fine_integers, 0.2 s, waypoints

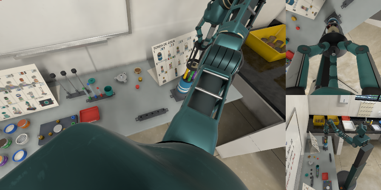R 646 184 1254, 0 -1 -100, -12 -99 1, 23, tips 0 -19 152, 18 10 152, -18 10 152. Base. Head 43 57. Camera 82 48 1593, 40 37 -84, 68 -74 0
64639,18409,125415,31264,-1855,4,2314,0,-1893,15193,1759,1015,15184,-1764,1019,15228,0,0,0,7429,9992

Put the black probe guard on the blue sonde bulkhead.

64574,18349,124804,31270,-1859,1,848,0,-317,14388,-238,-125,14050,344,-228,14005,-1,0,0,7423,9992
